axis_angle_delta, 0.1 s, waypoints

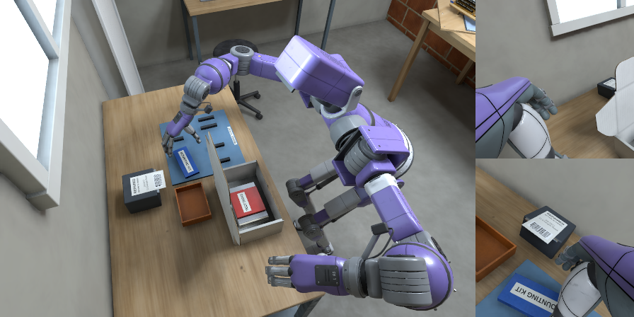R 632 -71 98, -8 15 -99, 95 30 -3, 96, tips 15 -10 123, 21 105 124, 4 105 125, -12 105 121. L 429 480 298, 19 -40 -90, -96 11 -26, 66, tips 15 -7 125, 21 -87 125, 4 -87 125, -12 -88 122. Base. Camera 569 674 938, -11 -61 -79, -98 20 -2

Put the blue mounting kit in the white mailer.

right position: 1.0 0.2 -0.3; rotation: 0.70 0.07 0.71 3.5; gripper: 8.6; thumb: 0.0 0.7 0.1; index: 0.0 -0.8 0.1; middle: 0.0 -0.6 0.0; ring: 0.0 -0.6 0.0
left position: 0.0 -0.1 0.0; thumb: 0.0 0.0 -0.1; index: 0.0 0.0 0.0; middle: 0.0 0.0 0.0; ring: 0.0 -0.1 0.0
base: 0.0 0.0 0.0
